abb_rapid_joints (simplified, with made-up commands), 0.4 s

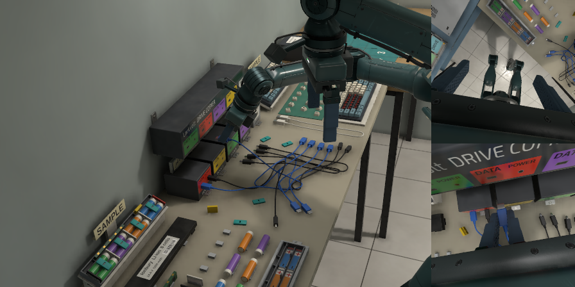R joints 82 56 -77 85 61 -79 55, 606 -390 152, 46 -21 -87, -42 -91 0, 15. L joints 148 10 -126 58 -32 106 -142, 455 102 466, 0 0 -100, 0 -100 0, 110. Torso joints 325. Base. Camera 650 893 915, -1 -85 -52, -100 6 -7
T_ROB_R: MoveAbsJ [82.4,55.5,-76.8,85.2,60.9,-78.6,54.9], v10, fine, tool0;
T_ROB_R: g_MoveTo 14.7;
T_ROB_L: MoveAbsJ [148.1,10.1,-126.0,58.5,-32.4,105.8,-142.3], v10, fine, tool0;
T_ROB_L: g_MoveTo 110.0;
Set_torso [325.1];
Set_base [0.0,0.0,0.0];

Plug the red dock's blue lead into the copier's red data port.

T_ROB_R: MoveAbsJ [84.9,50.7,-75.8,77.0,60.2,-80.8,53.2], v100, fine, tool0;
T_ROB_R: g_MoveTo 0.0;
T_ROB_L: MoveAbsJ [148.1,10.1,-126.0,58.6,-32.4,105.7,-142.2], v10, fine, tool0;
